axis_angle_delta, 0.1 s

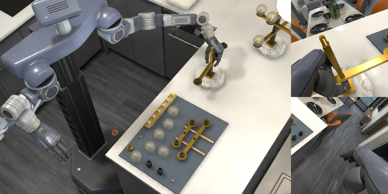R 341 -369 392, 1 0 -100, 99 15 1, 96, tips 15 -12 123, 21 106 124, 4 106 125, -13 107 122, -28 104 102. L 454 535 129, 4 -37 -93, -100 -9 0, 18, tips 15 -24 125, 15 -69 125, 6 -44 71, -10 -41 62, -22 -39 57. Base. Camera 1111 -613 1614, -43 41 -80, 76 64 -8

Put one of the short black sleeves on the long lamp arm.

right position: 0.0 0.0 0.0; rotation: 0.94 0.34 -0.02 0.1
left position: 0.0 0.0 0.0; gripper: 1.8; thumb: 0.0 0.0 0.0; index: 0.0 0.0 0.0; middle: 0.0 0.0 0.2; ring: 0.0 0.0 0.3; little: 0.0 0.0 0.2
base: 0.0 0.0 0.0
